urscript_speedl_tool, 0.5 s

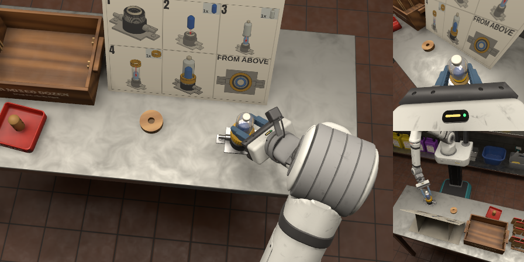R 117 1086 451, -49 62 61, 78 1 62, 41. Camera 1192, 0 93 37, 100 0 0

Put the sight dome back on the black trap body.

speedl(in_tool([-0.002, 0.000, 0.002, 0.00, 0.00, 0.00]), a=5)
rq_move(130)
